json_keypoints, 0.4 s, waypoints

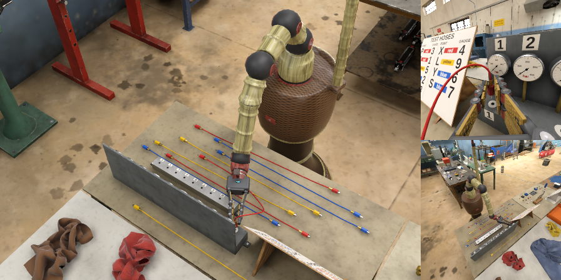R 766 279 122, 79 60 -12, 60 -80 -1, 17. Base. Camera 1509 977 1792, -44 -48 -76, -69 73 -6
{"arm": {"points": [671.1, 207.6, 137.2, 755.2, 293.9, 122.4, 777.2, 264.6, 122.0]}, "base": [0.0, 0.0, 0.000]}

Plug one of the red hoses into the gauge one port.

{"arm": {"points": [669.9, 204.8, 122.0, 759.1, 284.6, 109.1, 771.3, 268.4, 108.9]}, "base": [0.0, -0.2, 0.000]}
